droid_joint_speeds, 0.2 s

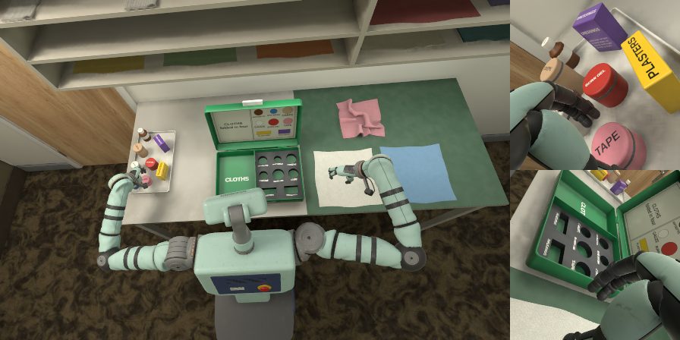R joints 116 134 -83 122 164 -89 -24, 367 -378 182, 0 0 -100, 46 89 0, 48, tips 13 9 104, 18 69 106, 3 70 105. L joints -1 77 35 113 95 -87 48, 480 496 56, -1 0 -100, -99 -13 1, 58, tips 13 -5 105, 17 -75 106, 4 -75 105. Torso joints 101. Base. Camera -11 -97 1209, 40 5 -92, -4 -100 -7

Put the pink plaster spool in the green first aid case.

[0.00, 0.00, 0.00, 0.00, 0.00, 0.00, 0.00, 0.40, 0.000, 0.000, 0.000, 0.000, 0.000, 0.000, 0.000, 0.000, 0.000, 0.00, -0.09, -0.11, 0.01, -0.15, 0.10, -0.06, 0.29, 0.000, 0.033, 0.000, 0.000, -0.011, -0.002, -0.002, -0.013, 0.000, 0.000, 0.000, 0.000, 0.00]
